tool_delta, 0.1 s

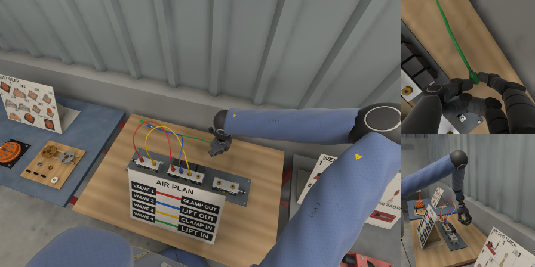R 85 941 509, 0 98 18, 84 -10 54, 0, tips 0 0 169, 15 28 178, -15 -24 119. Base. Camera 1063, -1 84 55, 100 1 0

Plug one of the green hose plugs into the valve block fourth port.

R492471484515520507501t500518487i500475492m500499499 B500500500
